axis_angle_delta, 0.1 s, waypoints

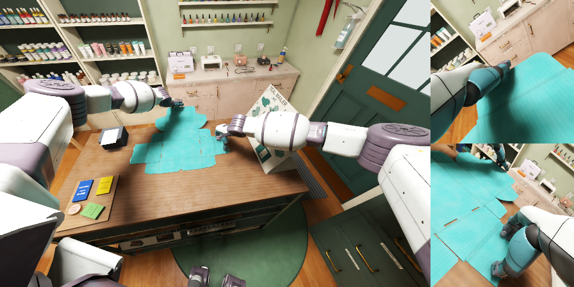R 670 121 23, 0 0 -100, 80 60 0, 64, tips 22 16 153, 30 101 155, 6 100 154. L 859 515 12, 1 0 -100, -92 -39 -1, 0, tips 84 -117 98, 32 -101 131, 6 -105 138. Base. Head 14 49. Camera 108 18 661, 64 16 -75, 25 -97 0

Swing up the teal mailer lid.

right position: -0.2 -0.1 -1.8; rotation: -0.02 0.97 -0.25 0.3; gripper: 4.9; thumb: 0.0 0.5 0.0; index: 0.1 -0.1 0.1; middle: 0.1 0.2 0.1
left position: -1.7 -0.4 6.7; rotation: -0.57 0.82 0.11 0.7; thumb: 0.0 -0.1 -0.1; index: 0.1 0.1 -0.1; middle: 0.0 0.0 0.0
base: 0.0 0.0 0.0
head: -0.1 -0.1
